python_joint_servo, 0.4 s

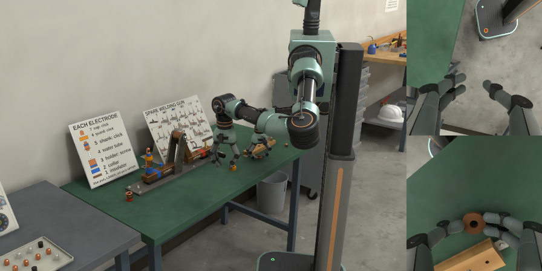R joints -28 9 109 8 -81 -27, 253 -277 7, 0 0 -100, 87 50 0, 29, tips 0 -24 129, 12 22 130, -12 22 130. L joints -12 64 129 64 -96 21, 343 364 260, -1 -2 -100, -97 25 1, 29, tips 0 24 145, 12 -22 146, -12 -22 146. Torso joints 825. Base. Camera 137 1819 940, 18 -92 -36, -98 -19 -1
right.servo_j([-0.496, 0.163, 1.908, 0.144, -1.408, -0.467])
right.gripper.move(0.029)
right.move_thumb(0.000, -0.024, 0.129)
right.move_index(0.012, 0.022, 0.130)
right.move_middle(-0.012, 0.022, 0.130)
left.servo_j([-0.202, 1.124, 2.255, 1.118, -1.682, 0.359])
left.gripper.move(0.029)
left.move_thumb(0.000, 0.024, 0.145)
left.move_index(0.012, -0.022, 0.146)
left.move_middle(-0.012, -0.022, 0.146)
torso.move(0.825)
base.move(0.000, 0.000, 0.000)

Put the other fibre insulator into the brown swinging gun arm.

right.servo_j([-0.474, 0.178, 2.005, 0.156, -1.527, -0.405])
right.gripper.move(0.014)
right.move_thumb(0.000, -0.015, 0.125)
right.move_index(0.012, 0.013, 0.127)
right.move_middle(-0.012, 0.013, 0.127)
left.servo_j([-0.201, 1.122, 2.254, 1.118, -1.683, 0.358])
left.move_index(0.012, -0.023, 0.146)
